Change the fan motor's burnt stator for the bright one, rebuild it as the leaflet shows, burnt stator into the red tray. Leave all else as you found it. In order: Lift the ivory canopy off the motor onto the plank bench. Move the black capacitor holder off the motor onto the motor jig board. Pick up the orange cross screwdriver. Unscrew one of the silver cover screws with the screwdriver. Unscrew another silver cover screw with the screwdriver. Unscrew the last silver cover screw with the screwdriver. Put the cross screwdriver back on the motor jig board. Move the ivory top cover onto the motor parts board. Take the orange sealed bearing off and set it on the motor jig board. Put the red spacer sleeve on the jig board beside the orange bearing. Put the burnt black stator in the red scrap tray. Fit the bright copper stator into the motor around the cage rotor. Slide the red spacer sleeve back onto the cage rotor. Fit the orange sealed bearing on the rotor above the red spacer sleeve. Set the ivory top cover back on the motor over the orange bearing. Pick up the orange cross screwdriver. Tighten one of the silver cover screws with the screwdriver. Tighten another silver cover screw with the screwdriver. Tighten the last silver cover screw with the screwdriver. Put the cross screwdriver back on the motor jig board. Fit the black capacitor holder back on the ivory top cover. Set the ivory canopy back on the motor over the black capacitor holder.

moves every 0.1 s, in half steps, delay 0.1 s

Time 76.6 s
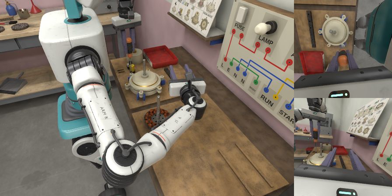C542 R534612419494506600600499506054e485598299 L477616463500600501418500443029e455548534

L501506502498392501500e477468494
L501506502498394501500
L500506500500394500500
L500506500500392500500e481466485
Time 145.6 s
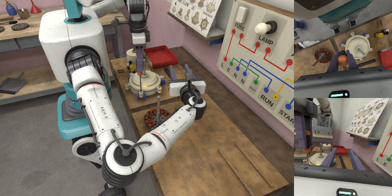C542 R534612419494506600600499506054e485598300 L492616422499600500491500600029e482557496

L500504500502392499500
L499504498502392499500
L499504502500394500500
L500504500500394500500
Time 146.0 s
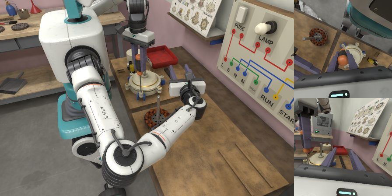C542 R534612419494506600600499506054e485598300 L492616422500600500415500553029e480551496

L498504501500392500500
L498504501500392500500
L498504501500392500500e484468494
L498504501500392500500
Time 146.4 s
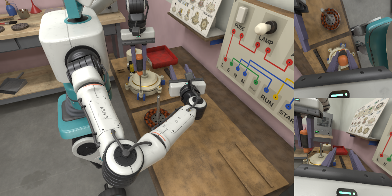C542 R534612419494506600600499506054e485598300 L492616422500600500401500486029e477546496

L498504499500392500500e480464489
L498504499500394500500
L498504499500394500500e477464486
L499504498500392500500
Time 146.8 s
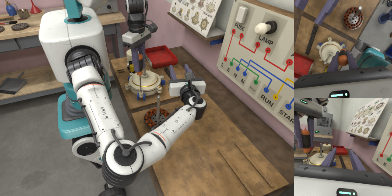C542 R534612419494506600600499506054e485598300 L491616422500600500450500413029e473539495

L501504498501392502500e473464481
L499504498500392500500
L499504498500392500500
L499504498500394500500e469464478
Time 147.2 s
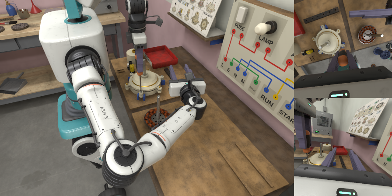C542 R534613419494506600600499506054e485598300 L491616422500600500518500402029e467531491

L501504498500394500500
L498504499499400498500
L498496501499436498500
L500490500500484500500
